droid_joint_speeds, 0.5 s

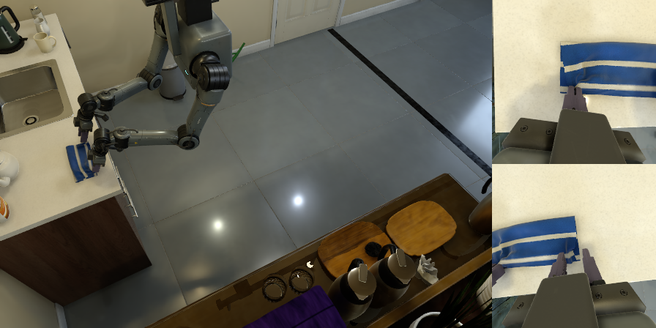R joints 23 -1 -27 87 22 -85 4, 607 -92 961, 42 0 -91, 2 -100 1, 33. L joints 18 -3 -18 87 6 -80 3, 601 98 929, 42 -7 -91, -17 -98 0, 2. Torso joints 523. Base. Camera 448 1253 2276, -29 -52 -81, -88 47 2

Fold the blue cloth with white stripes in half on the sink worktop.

[0.00, 0.00, 0.00, 0.00, 0.00, 0.00, 0.00, 0.65, 0.06, -0.02, 0.07, -0.05, -0.03, -0.02, -0.03, 1.00, 0.000, 0.000, 0.000, 0.000]
